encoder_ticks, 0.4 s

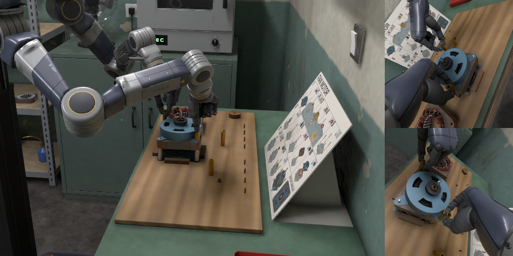R joints 24 62 -62 67 82 -79 -53, 549 -52 127, -1 -1 -100, 10 100 -1, 0, tips 15 37 123, 17 59 125, 7 45 63, -10 43 56, -22 42 51. L joints 42 42 -76 114 35 -82 18, 435 55 127, -1 0 -100, -81 58 1, 0, tips 14 -36 124, 17 -58 125, 7 -45 62, -10 -42 56, -22 -42 51. Torso joints 644. Base. Camera 658 -1272 643, -9 92 -39, 99 11 2
2320,2754,1346,2806,2975,1149,1449,0,15,37,123,17,59,125,7,45,63,-10,43,56,-22,42,51,2521,2522,1186,3349,2444,1110,2247,0,14,-36,124,17,-58,125,7,-45,62,-10,-42,56,-22,-42,51,644,0,0,2048

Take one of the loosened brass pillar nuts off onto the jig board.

2123,2881,1356,2438,3099,893,873,0,17,45,121,18,50,122,7,45,62,-10,43,56,-22,42,51,2278,2486,1239,3334,2088,818,2783,1,17,-45,121,18,-50,122,7,-44,63,-10,-42,57,-22,-42,51,644,0,0,2048
